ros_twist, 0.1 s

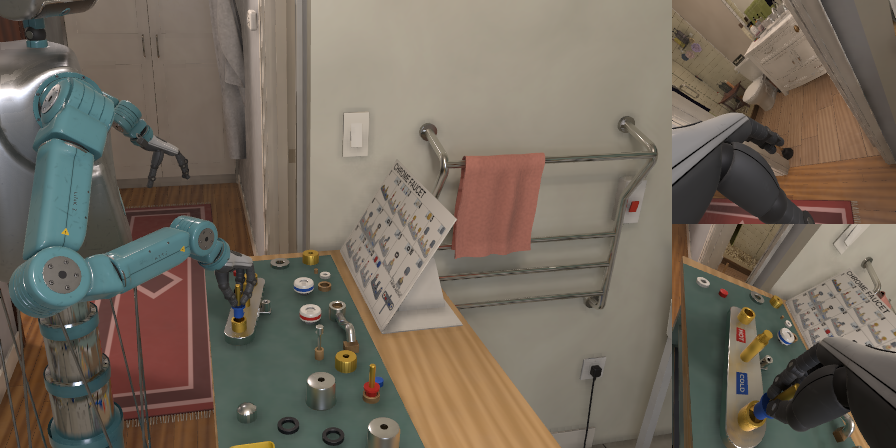R 284 -290 102, 6 1 -100, 94 32 6, 0, tips 16 39 124, 24 54 125, 6 55 125. L 371 335 162, 0 0 -100, -98 -20 0, 96, tips 15 12 123, 21 -106 124, 4 -106 125. Base. Camera -210 -1383 780, 52 76 -39, 83 -55 2

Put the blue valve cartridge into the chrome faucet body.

right_twist: {linear: {x: -0.002, y: 0.000, z: -0.054}, angular: {x: 0.00, y: 0.00, z: 0.00}}
right_gripper: {position: 0.000}
right_thumb: {thumb_x: 0.000, thumb_y: 0.000, thumb_z: 0.000}
right_index: {index_x: 0.000, index_y: 0.000, index_z: 0.000}
right_middle: {middle_x: 0.000, middle_y: 0.000, middle_z: 0.000}
left_twist: {linear: {x: 0.000, y: 0.000, z: 0.000}, angular: {x: 0.00, y: 0.00, z: 0.00}}
left_gripper: {position: 0.096}
left_thumb: {thumb_x: 0.000, thumb_y: 0.000, thumb_z: 0.000}
left_index: {index_x: 0.000, index_y: 0.000, index_z: 0.000}
left_middle: {middle_x: 0.000, middle_y: 0.000, middle_z: 0.000}
cmd_vel: {linear: {x: 0.000, y: 0.000}, angular: {z: 0.00}}
